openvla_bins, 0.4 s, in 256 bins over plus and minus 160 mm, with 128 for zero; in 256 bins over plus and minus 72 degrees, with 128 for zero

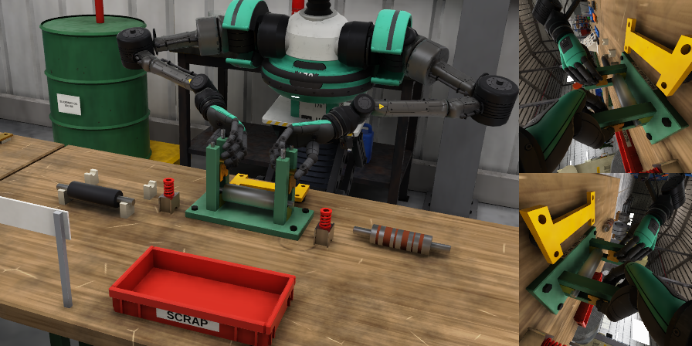R -87 -25 1352, -29 78 -56, 95 14 -29, 24, tips 16 28 124, 21 68 125, 5 68 125, -12 63 122, -27 65 109. L 63 -1 1303, -32 81 -50, 94 24 -23, 24, tips 14 -28 124, 20 -68 125, 4 -67 126, -12 -61 122, -28 -63 109. Base. Camera 637, 3 -91 -40

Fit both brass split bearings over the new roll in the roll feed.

127 150 138 128 128 128 26 128 128 128 128 128 128 128 128 128 128 128 128 128 128 128 127 149 138 128 128 128 23 128 128 128 129 129 127 128 128 128 128 128 128 128 129 127 128 128 128
